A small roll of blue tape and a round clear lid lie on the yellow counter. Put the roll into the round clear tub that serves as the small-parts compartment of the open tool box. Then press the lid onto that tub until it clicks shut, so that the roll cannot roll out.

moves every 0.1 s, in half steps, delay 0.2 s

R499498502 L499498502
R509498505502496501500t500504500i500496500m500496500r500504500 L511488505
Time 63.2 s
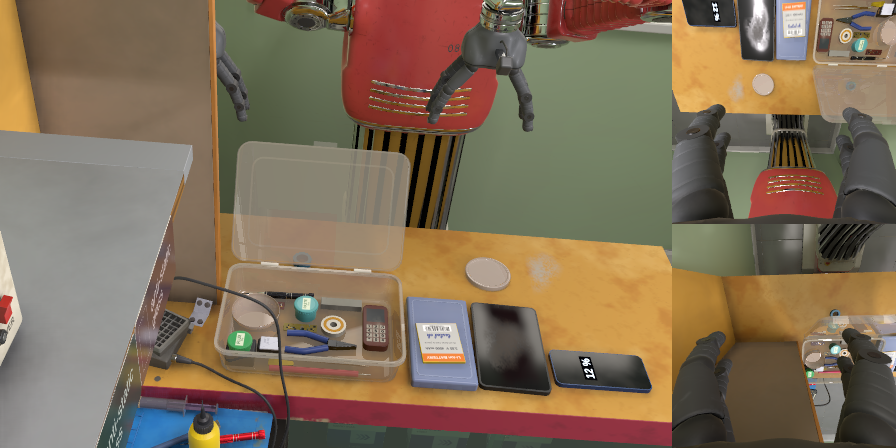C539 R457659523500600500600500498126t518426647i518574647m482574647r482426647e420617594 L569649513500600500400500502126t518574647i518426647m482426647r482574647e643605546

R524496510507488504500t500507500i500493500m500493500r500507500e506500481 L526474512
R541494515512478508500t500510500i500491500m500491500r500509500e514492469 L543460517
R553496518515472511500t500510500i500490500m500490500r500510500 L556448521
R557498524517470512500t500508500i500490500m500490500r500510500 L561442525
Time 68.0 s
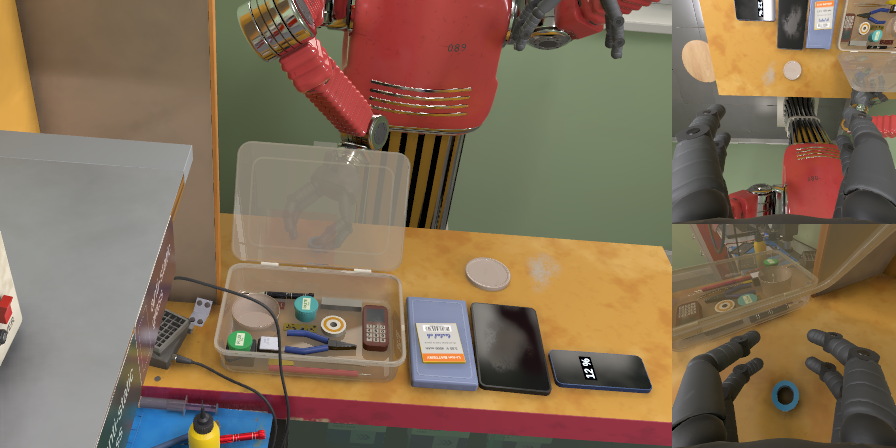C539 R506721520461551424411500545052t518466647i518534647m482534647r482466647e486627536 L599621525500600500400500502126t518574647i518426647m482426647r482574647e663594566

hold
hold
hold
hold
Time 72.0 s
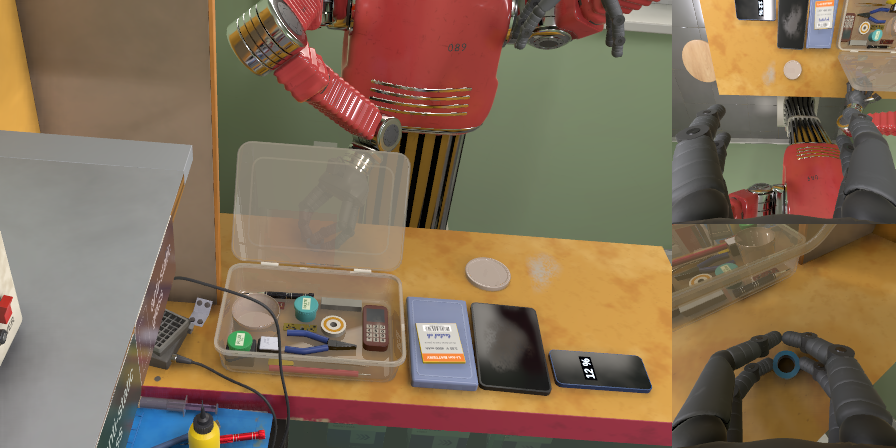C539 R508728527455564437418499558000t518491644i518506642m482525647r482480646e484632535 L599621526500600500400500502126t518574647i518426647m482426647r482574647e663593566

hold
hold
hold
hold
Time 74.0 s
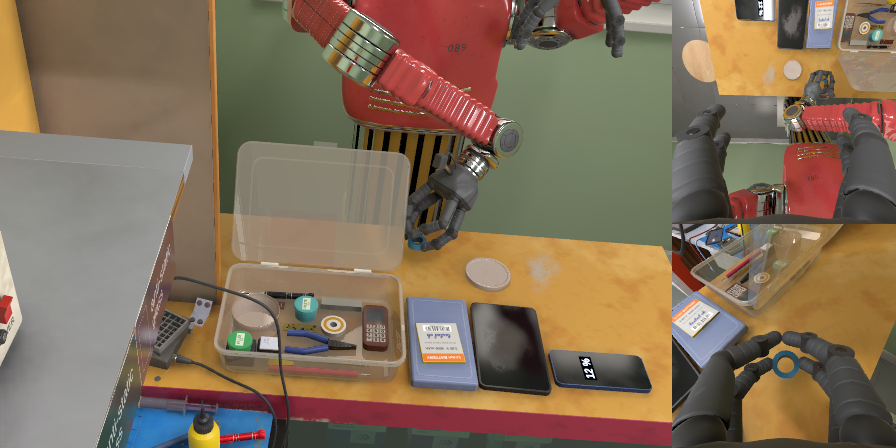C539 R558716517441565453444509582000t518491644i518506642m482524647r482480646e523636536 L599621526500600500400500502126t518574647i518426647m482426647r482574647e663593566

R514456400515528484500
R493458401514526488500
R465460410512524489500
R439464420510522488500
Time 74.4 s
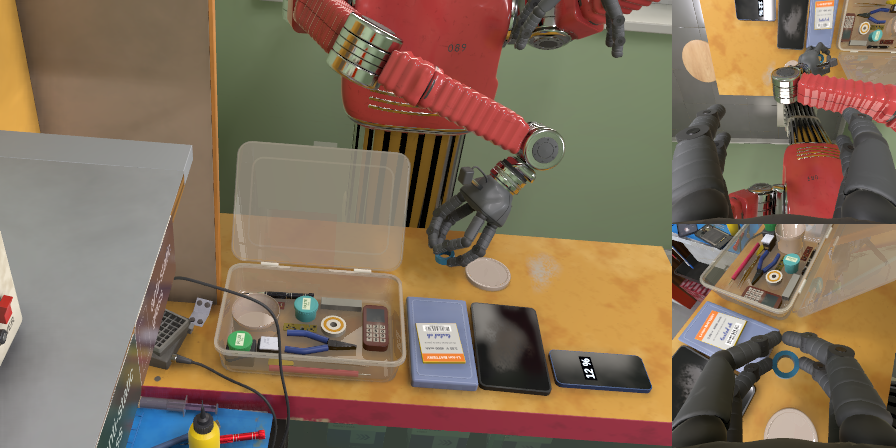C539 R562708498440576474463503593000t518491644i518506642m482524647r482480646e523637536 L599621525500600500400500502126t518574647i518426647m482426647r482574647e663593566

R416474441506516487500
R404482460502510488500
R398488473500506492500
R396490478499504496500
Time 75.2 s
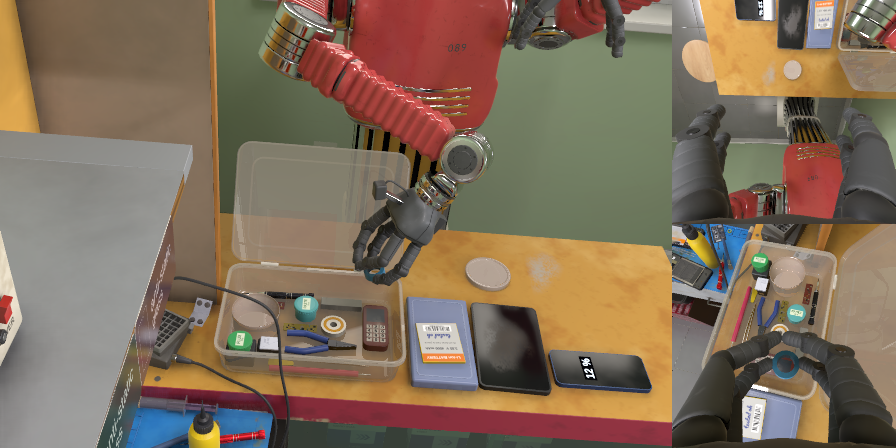C539 R524702479445583487478500598000t518491644i518506642m482524647r482480646e492633534 L599621525500600500400500502126t518574647i518426647m482426647r482574647e663594566

R425496492
R449498495499502502500
R474498496
hold
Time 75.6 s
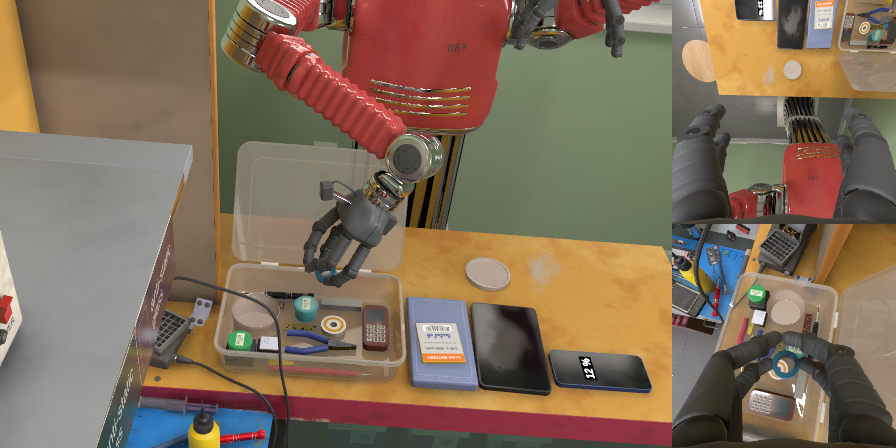C539 R508701477445583488479501598000t518491644i518506642m482524647r482480646e480632536 L599621525500600500400500502126t518574647i518426647m482426647r482574647e663594566

hold
R501496503
hold
hold
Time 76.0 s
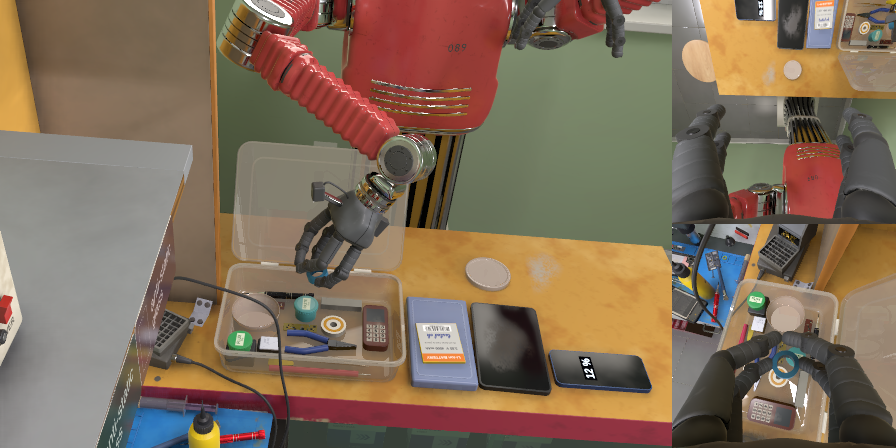C539 R507701476445583488479501598000t518491644i518506642m482524647r482480646e479632536 L599621525500600500400500502126t518574647i518426647m482426647r482574647e663594566

hold
hold
hold
hold
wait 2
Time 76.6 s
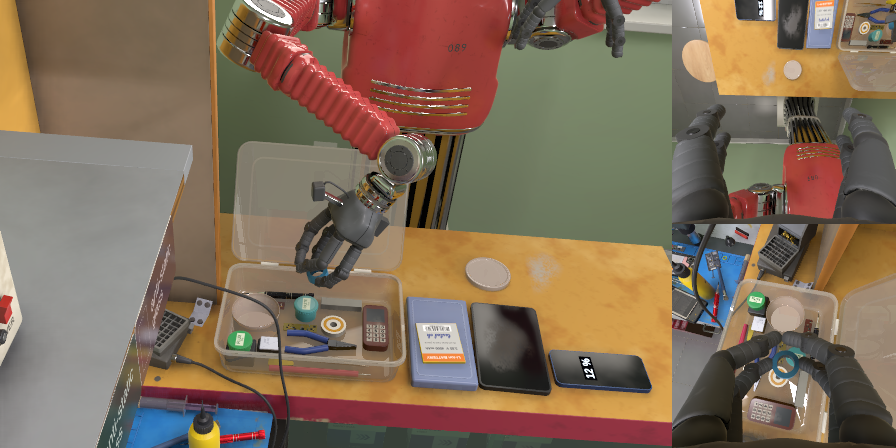C539 R507701476445583488479501598000t518491644i518506642m482524647r482480646e479632536 L599621525500600500400500502126t518574647i518426647m482426647r482574647e663594566

hold
hold
hold
hold
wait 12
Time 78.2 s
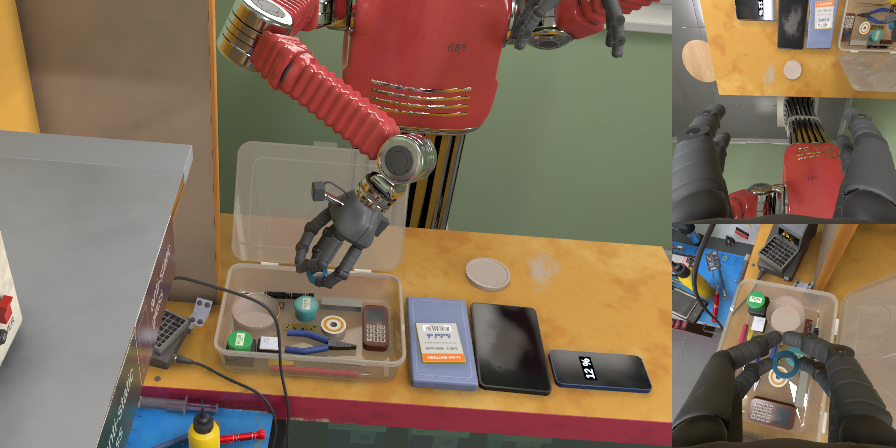C539 R507701476445583488479501598000t518491644i518506642m482524647r482480646e479632536 L599621525500600500400500502126t518574647i518426647m482426647r482574647e663594566

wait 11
R479498500
R455500497
R431502493
R419506490500502500500
R418518489
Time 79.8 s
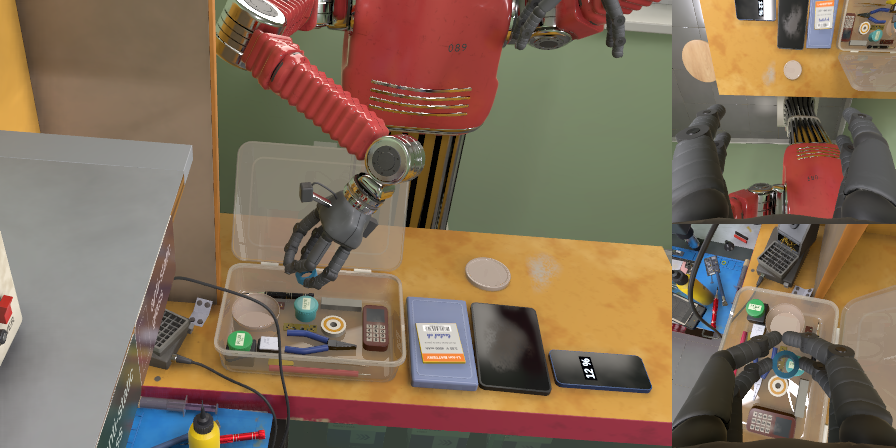C539 R498702475445583488479501598000t518491644i518506642m482524647r482480646e473632537 L599621525500600500400500502126t518574647i518426647m482426647r482574647e663594566

R425532492
R455544497e483518501
R482550499499500502500
R500542500
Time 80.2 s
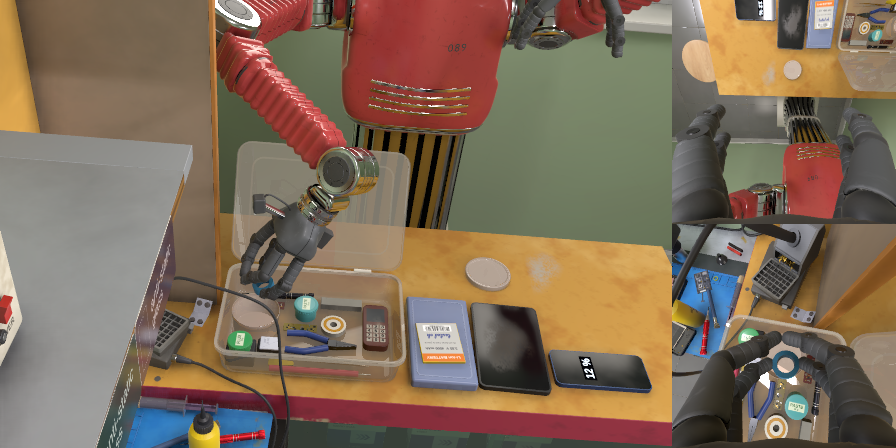C539 R483709473445583489480500598000t518491644i518506642m482524647r482480646e466635540 L599621525500600500400500502126t518574647i518426647m482426647r482574647e663594566

R502532501
R500518500500500500500
R500512500m500484495r500514495
Rt500496501i500505502m500489497r500509497
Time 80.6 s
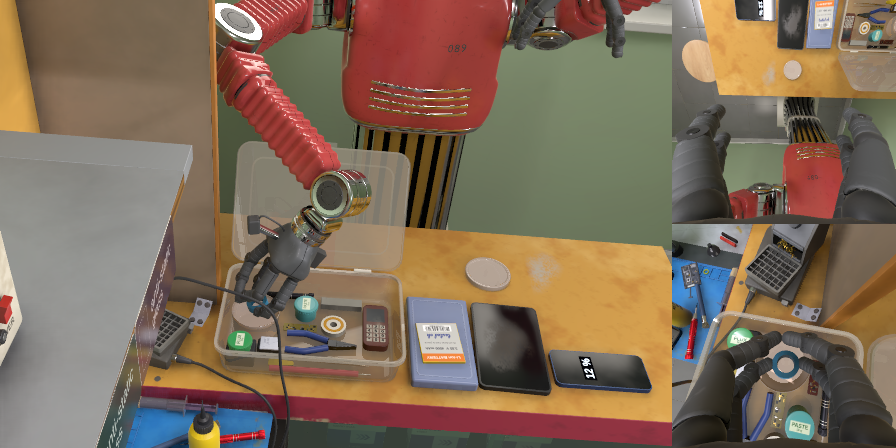C539 R483717472444582489480500598000t518491644i518506642m482524647r482480646e467639538 L599621525500600500400500502126t518574647i518426647m482426647r482574647e663594566

Rt500488502i500514503m500497498r500500499
Rt500484503i500520504m500503500r500494500
Rt500487502i500516503m500504500r500494500
Rr500494500
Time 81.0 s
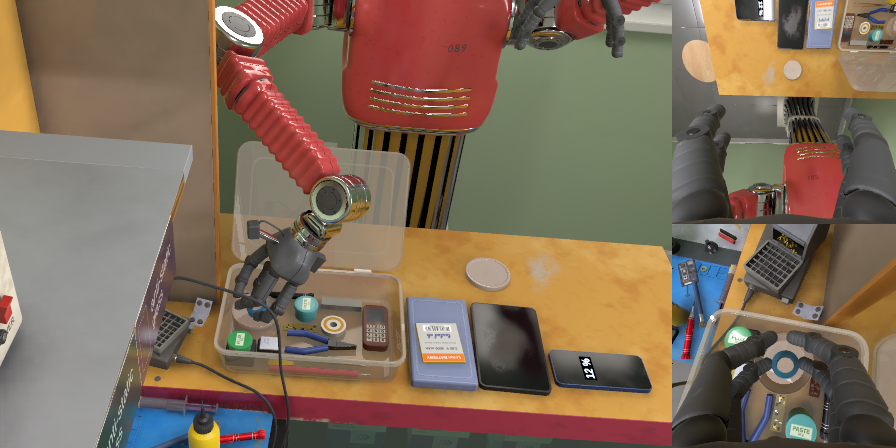C539 R483718472444582489480500598022t518480646i518518645m482525646r482477646e467640538 L599621525500600500400500502126t518574647i518426647m482426647r482574647e663594566

Rr500497500
Ri500502500r500499500
R501494503t500498500i500502500m500501500r500499500
R501482503i500502500
R499466502i500502500m500501500
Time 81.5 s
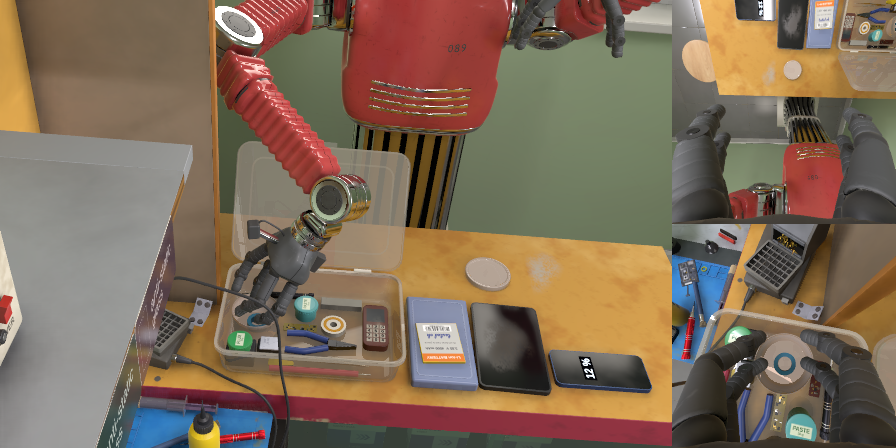C539 R483718472444582489480500598038t518473647i518527647m482528647r482472646e467639538 L599621525500600500400500502126t518574647i518426647m482426647r482574647e663594566

R499448502t500496500i500505500m500505500r500496500
R499438502t500493500i500508500m500508500r500493500
R499458502t500490500i500510500m500510500r500490500
R499482502t500491500i500509500m500509500r500491500
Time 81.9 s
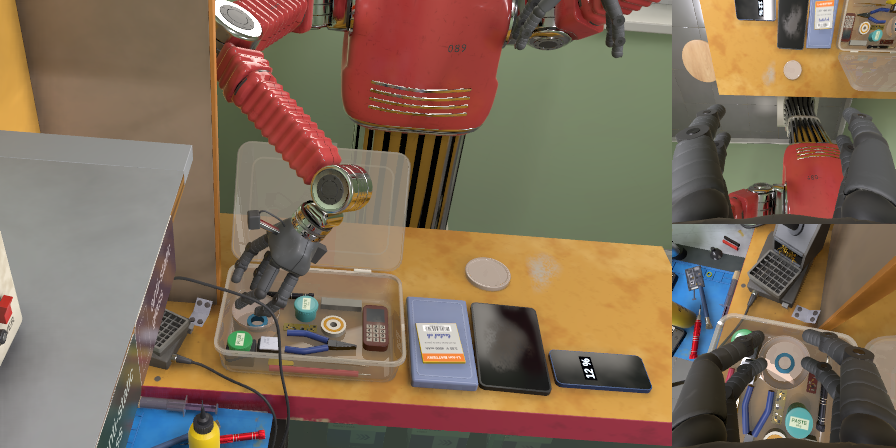C539 R483710472444582488480500598046t518469647i518531647m482531647r482470646e466635539 L599621525500600500400500502126t518574647i518426647m482426647r482574647e663594566

hold
hold
R516482503r500498500
R532470504500498500500t500496500i500504500m500504500r500495500
